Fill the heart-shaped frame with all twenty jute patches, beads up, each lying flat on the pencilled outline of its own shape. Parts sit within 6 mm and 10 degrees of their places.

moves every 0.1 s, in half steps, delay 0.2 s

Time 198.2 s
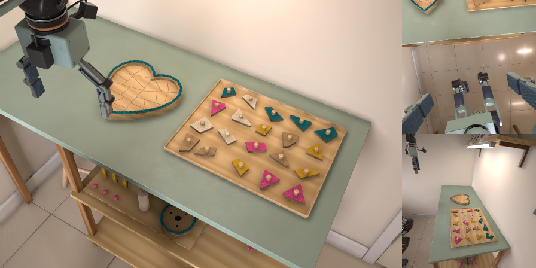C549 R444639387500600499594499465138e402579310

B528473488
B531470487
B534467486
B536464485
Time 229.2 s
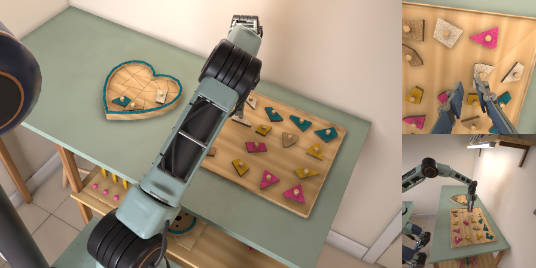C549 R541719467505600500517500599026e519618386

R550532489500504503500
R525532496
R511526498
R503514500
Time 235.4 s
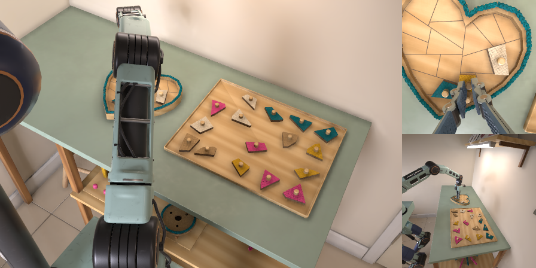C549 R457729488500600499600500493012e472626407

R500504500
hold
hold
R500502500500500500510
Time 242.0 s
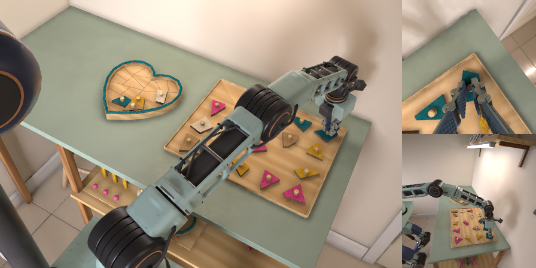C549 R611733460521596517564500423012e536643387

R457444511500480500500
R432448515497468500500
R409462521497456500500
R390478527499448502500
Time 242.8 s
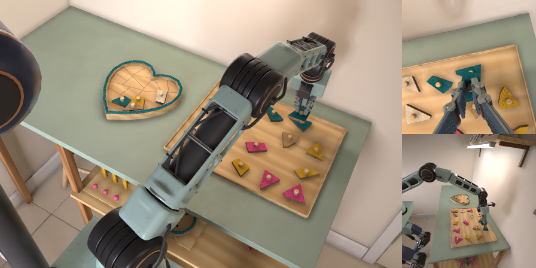C549 R583718467511596525592499460012e526619382

R371500533499438502500
R372502531499438502500
R372502531500438503500
R373500532500438503500e493508513
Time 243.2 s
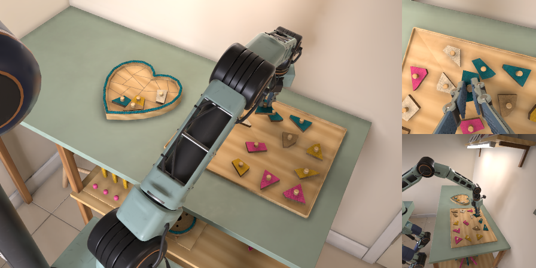C549 R555717474499596527600499506012e522614381

R372502531499438502500e490514520
R371502533500438500500
R371502533500440500500
R371500533500438503500
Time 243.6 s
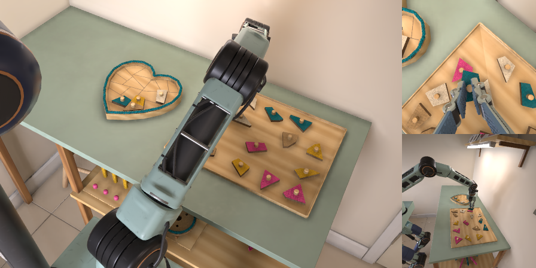C549 R527717481486596523586500551012e519615385

R373500532500438503500
R373500532502440501500
R373498532500440500500
R377500530500442500500
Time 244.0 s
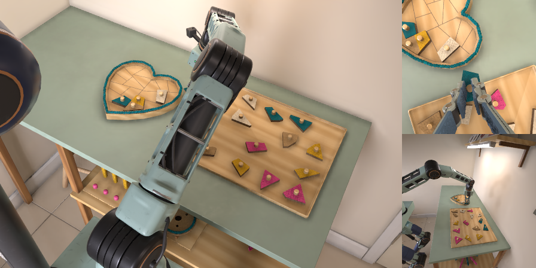C549 R499718488477596514553500585012e513621394

R394504527502450501500
R412508523502458501500
R441516514502470501500
R463524510502482501500
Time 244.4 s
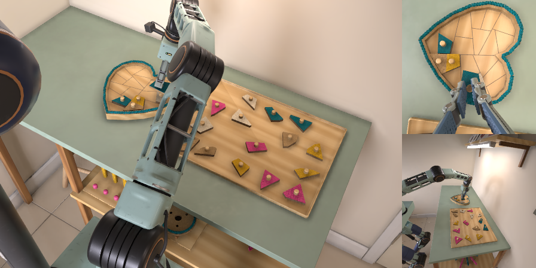C549 R473718494473596503513500599012e500632406

R484520506
R493514503500498500500
R498508499
hold
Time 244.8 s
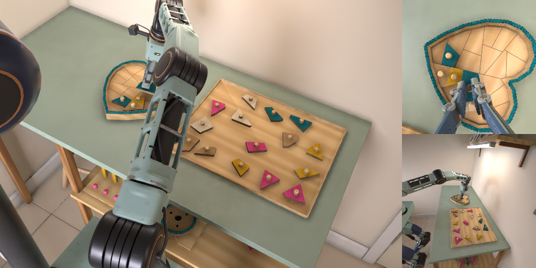C549 R464722496472596500498500600012e494639410

hold
hold
R500504500
R502510501
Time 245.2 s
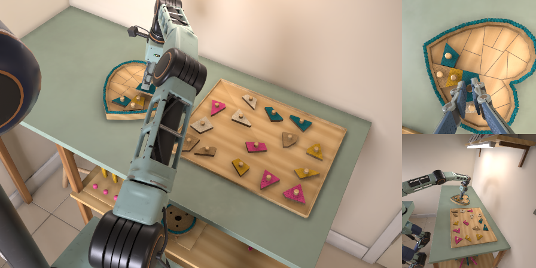C549 R463723496472596499497500600012e494640410

R503514500498500499500
R501516498
R500516500
R500516500
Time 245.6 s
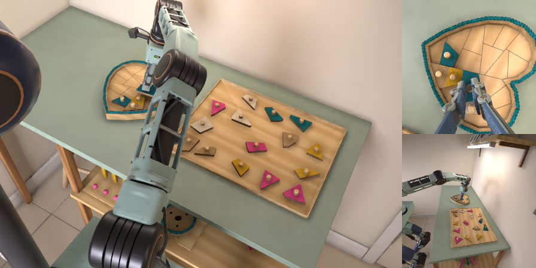C549 R464725496472596499497501600012e494641411

R500514500
R500514500
R502512501
R500510500
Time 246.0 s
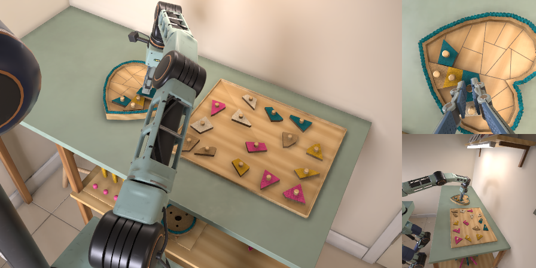C549 R464728496473596498497501600012e494642411

hold
hold
R500504500500500500510
R500504500500500500509
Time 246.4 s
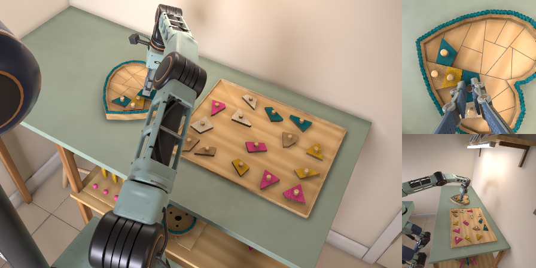C549 R464730496473596499497501600012e494643412

hold
hold
R500492500
R500484500
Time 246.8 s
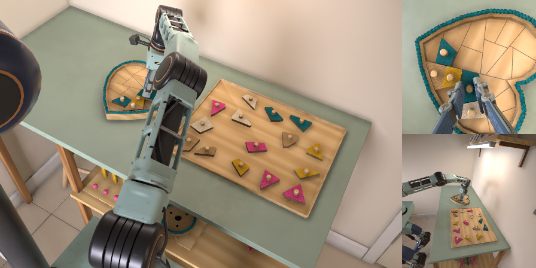C549 R464730496472596499497501600022e494643412

R501474498
R505466496498502499500
R518462488498508499505
R536462477500514497500
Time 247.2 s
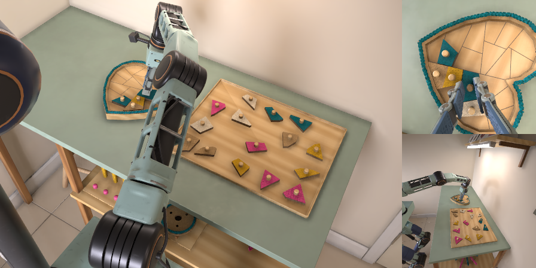C549 R464727496473596499497501600021e494642411

R560470464500522497500
R579484451499532494500
R595496440499538494500
R604500434499540494500
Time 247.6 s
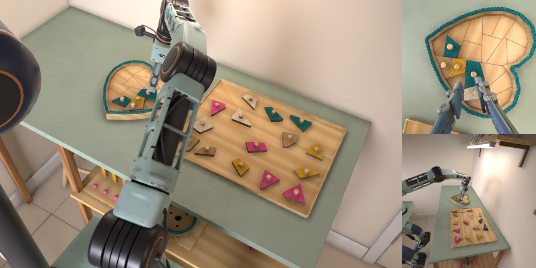C549 R471720492474597501508501600027e500631405

R611500432497542493500e546444437
R611500432495544494500
R609500433495544494500
R611500432495542494500
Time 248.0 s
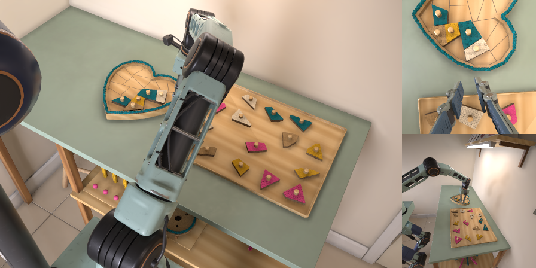C549 R493719478480598508537500593027e511616391

R608500432495542494500
R608500432495544494500
R608500432495542494500
R608502432494542495500
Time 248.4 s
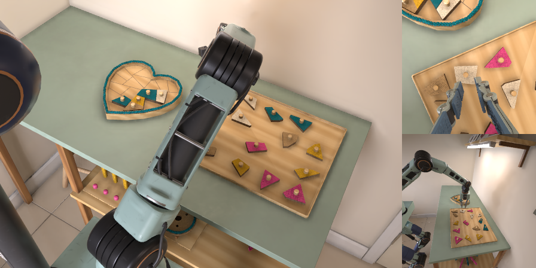C549 R517719463488599510565500576027e516607379

R611502432494544495500
R609500433494542495500
R608498432492542497500
R607500434492542497500
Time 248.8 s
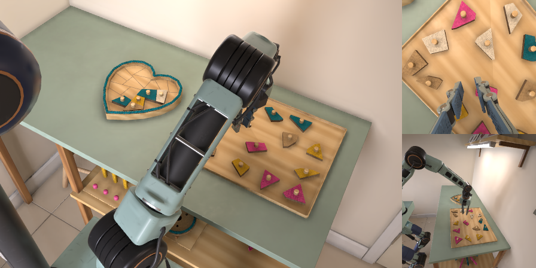C549 R541719448494599509586500550027e519603371

R607502434492542497500
R607502434492542497500
R595506440493538500500
R581514450494534498500
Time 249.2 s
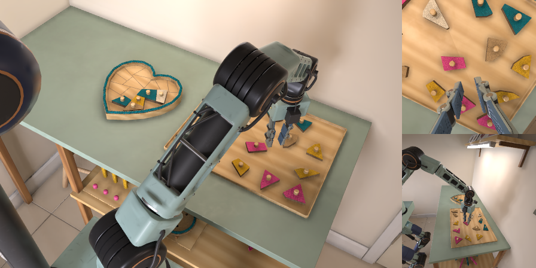C549 R565719434499600505598500520027e524604366

R561524463496524499500
R540532475496516499500
R525532486498510499500
R509524494
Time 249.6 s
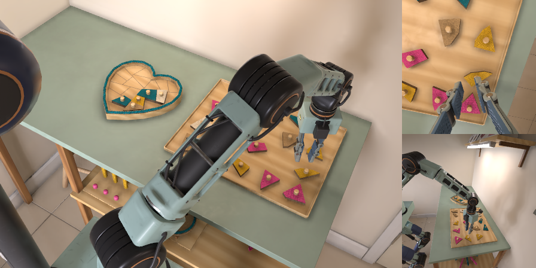C549 R583722422499600501600501496027e530609365

R501514498
hold
hold
hold
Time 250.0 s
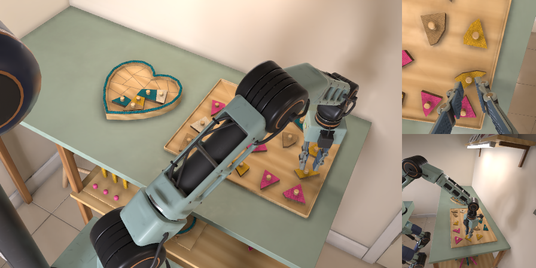C549 R586728420500600500600500491026e533612366

hold
hold
R502506501
R500512503
R500518503
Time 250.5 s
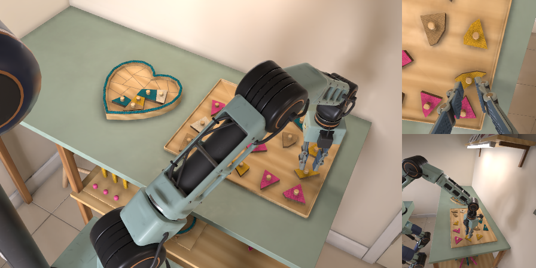C549 R586728420500600500600500491027e532612366

R500520500
R500522500
R500520500
R500514500
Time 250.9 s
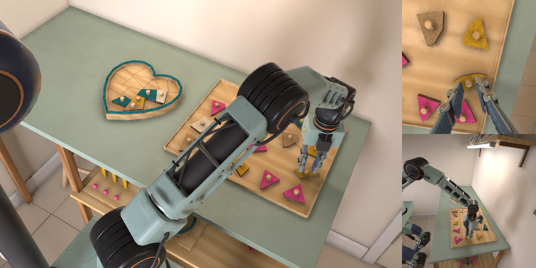C549 R586732421500600500600500491027e534614367

R500506500
hold
R500500500500500500474
hold
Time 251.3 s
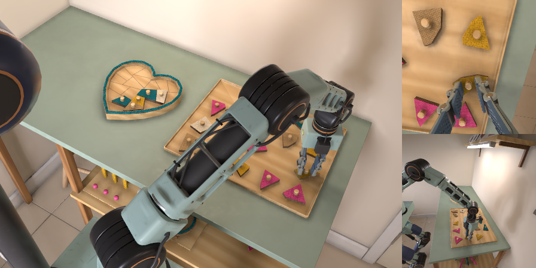C549 R586734421500600500600500491026e534615368

hold
hold
hold
hold
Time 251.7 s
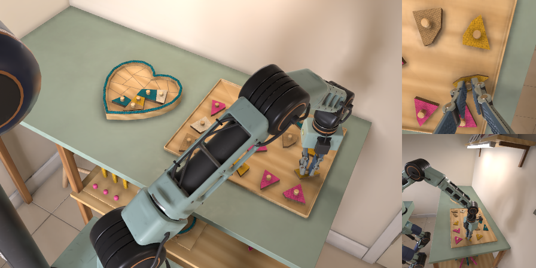C549 R586734421500600500600500491013e534615368

hold
hold
R500490500
R499478502
R491464506500504500500
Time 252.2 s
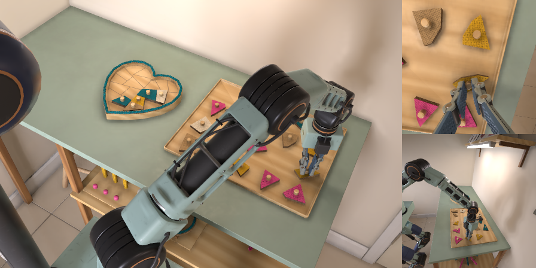C549 R586734421500600500600500491013e534615368

R482454512500508500500
R466450523500518500500
R450450535499528502500
R428460552499540502500
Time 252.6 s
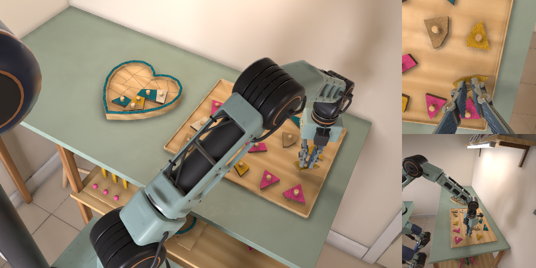C549 R583726423500600500599500487013e531611367

R413474563500548500500
R404488569500552500500
R403496570499554502500
R401500572499554502500
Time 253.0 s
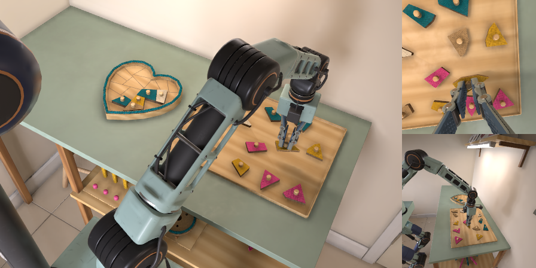C549 R567718434500600500590500456013e521605372

R401500572500554500500
R400500574502556501500
R400500574502556501500
R400502574500556500500e450514538
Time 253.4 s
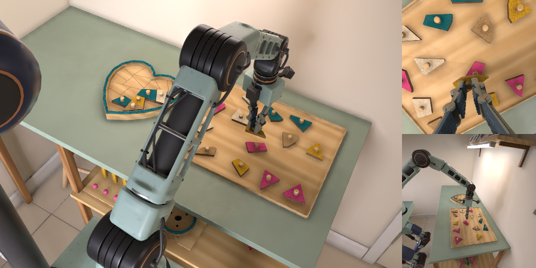C549 R545718450500600499565499424013e509605381

R401500572500556500500
R400500571502556501500
R401498572502554501500
R401500572500554500500
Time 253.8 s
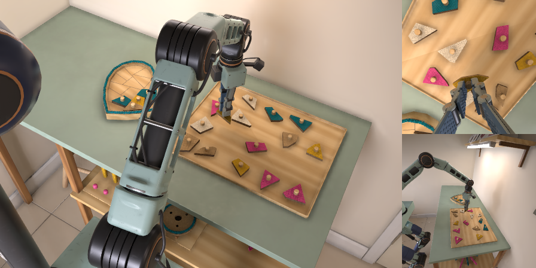C549 R523718466500600499528499404013e498608390

R401500572500554500500
R403500570500554500500
R405500570502554501500
R417506561502546501500
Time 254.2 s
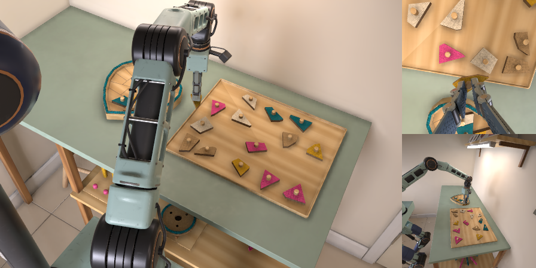C549 R502718481500600498487498401013e485616400

R433510548500536500500
R451516534502526501500
R469522522502516501500
R487520511502508501500
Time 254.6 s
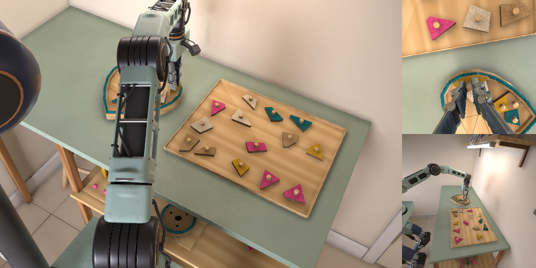C549 R485720493500600498457498410013e476628408

R496516505
hold
hold
hold
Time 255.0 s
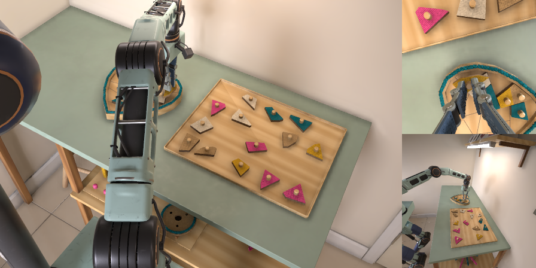C549 R482724495499600499452499412013e474633410

R501506498500502497500
R501510496
R500516497
R501518498
R501518498
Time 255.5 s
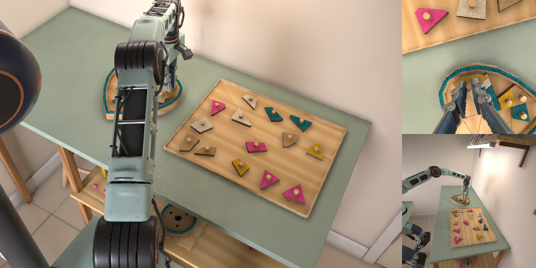C549 R482725495500600499451499413013e474633410

R500516500
R500516500
R500516500
R500512500
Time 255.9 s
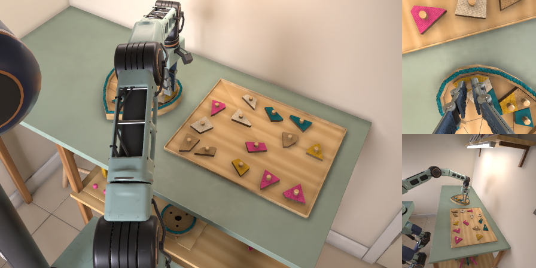C549 R482728495500600499451499413013e474634411

R500508500
hold
hold
R500504500498500499510
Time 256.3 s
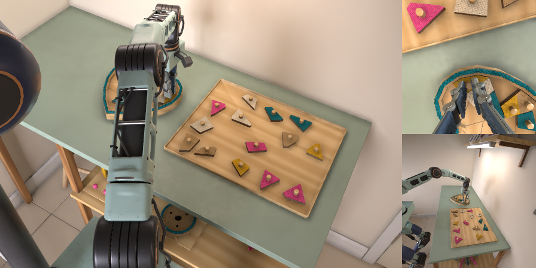C549 R482731495500600499451499413013e474635411

R500504500498500499509
hold
hold
R500494500
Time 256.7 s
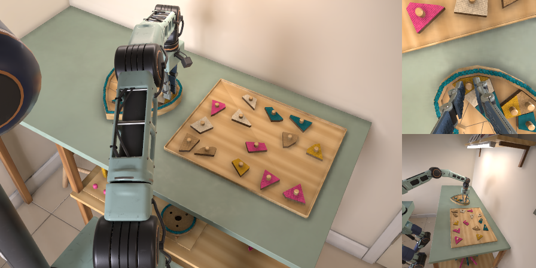C549 R482731495501600498451499413023e473636411

R500486500
R501476498
R505466496
R513460485500500500504
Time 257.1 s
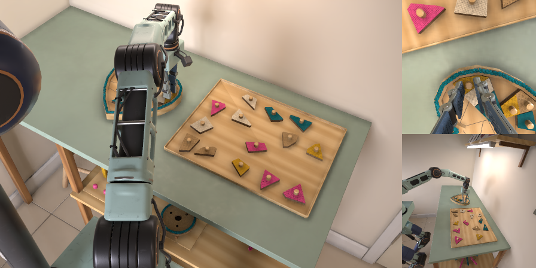C549 R482730495501600498451499413022e473635411

R527460470
R544468453
R561482436500498500500
R573492422
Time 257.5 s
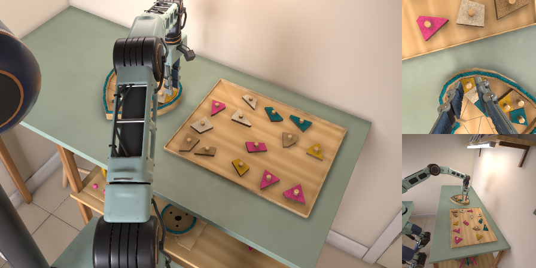C549 R485722491501600499451499413026e474627408

R578498416499500502500
R581500411499500502500
R581500411
R581500411
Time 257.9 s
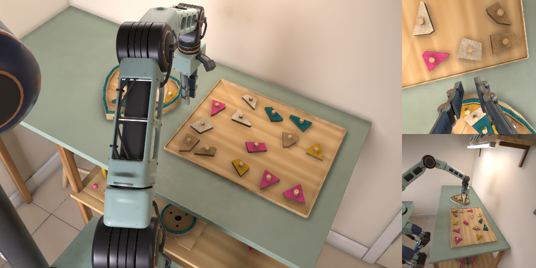C549 R500720476501600499452500412026e480612398

R583500412
R584500410
R581500411499498502500
R581500411
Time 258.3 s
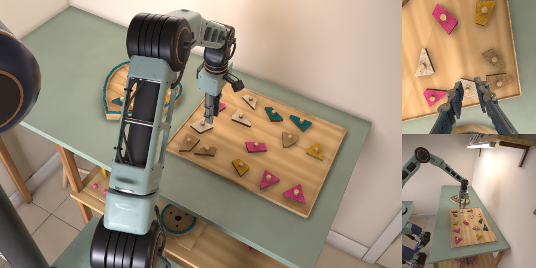C549 R518719456500600499452500412026e487602388

R583500412
R580500412
R579502414498498499500
R574506421
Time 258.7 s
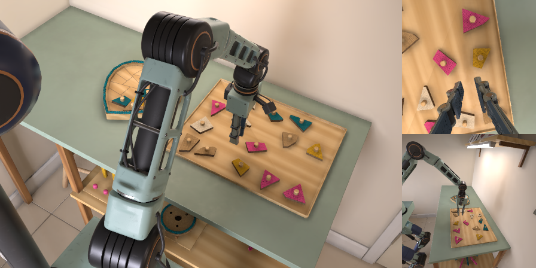C549 R536719437499600500453499412026e495597379

R563514432
R546524449
R531530468
R517530483
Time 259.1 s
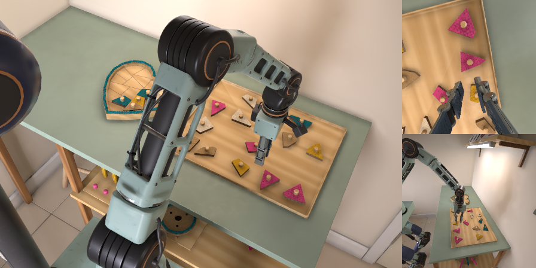C549 R552721419499600499454499411026e502595372

R507524493
R501514498
R500506500
hold
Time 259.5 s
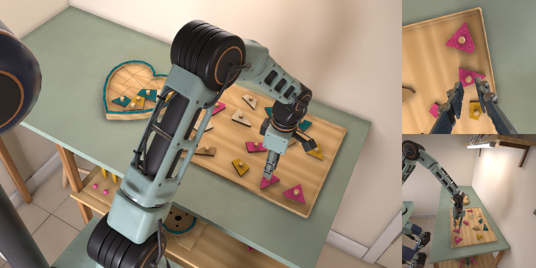C549 R557727415499600499454499411026e506598373

hold
R500504500
R501510498
R501518498
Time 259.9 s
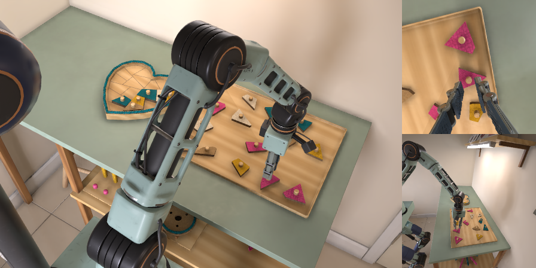C549 R557728415499600499454499411026e506598374

R501522498
R500522500
R500520500
R500512500
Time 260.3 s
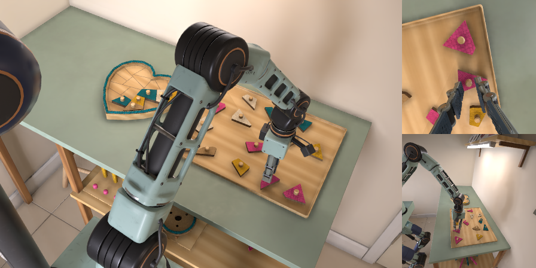C549 R557732414499600499454499411026e508599375

R500506500
R500504500
hold
hold
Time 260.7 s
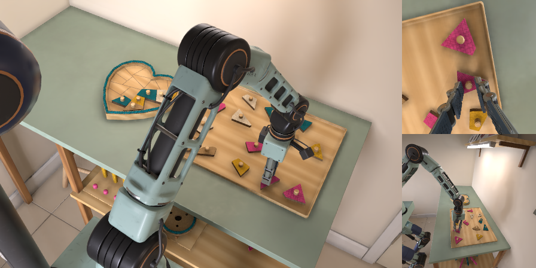C549 R557734414499600499454499411026e509601376

R500498500500500500474
hold
hold
hold
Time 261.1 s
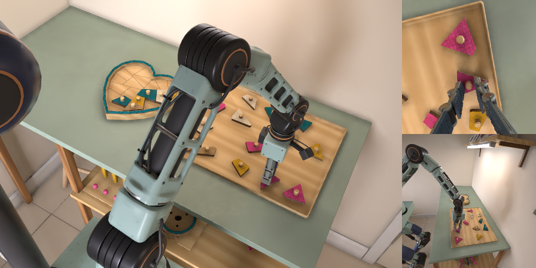C549 R557734414499600499454499411018e509601376

hold
hold
hold
hold
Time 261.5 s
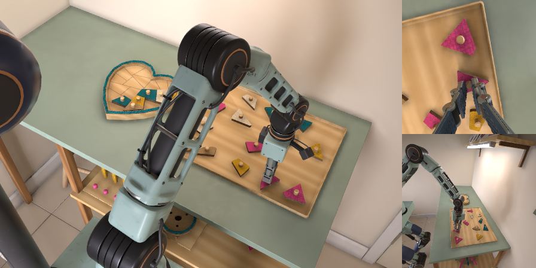C549 R557734414499600499454499411013e509601376

R500490500
R500478500
R492464504500494500500
R485454511500488500500
R467450525499478502500
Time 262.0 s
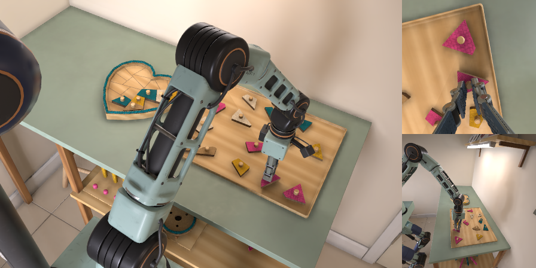C549 R557731414499600499454499411013e508600375

R449450540499466502500
R431462554500450500500
R416476565500440500500e475490497
R407490571500434500500
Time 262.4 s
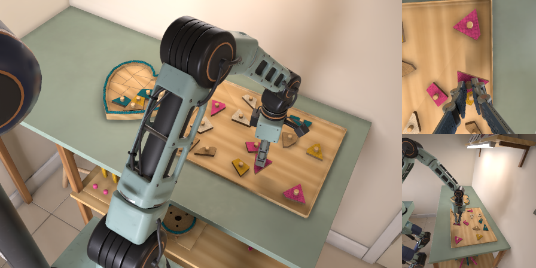C549 R548720421499600499474499403013e502595372

R405496574502432501500
R403500576502432501500
R403502576499432502500
R405500574500430500500
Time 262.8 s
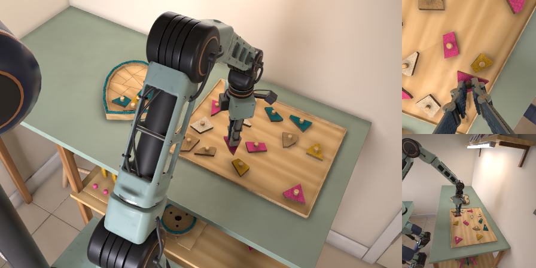C549 R528718437500600499524499403013e497594373

R403500576502430501500
R402500575502430501500
R401500576502430501500
R403500576502432501500
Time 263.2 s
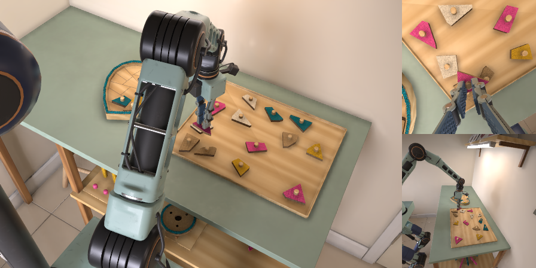C549 R507718453500600499570499428013e492598381

R403500576502432501500
R406500573502434501500
R407500571503434500500
R420504563503442500500
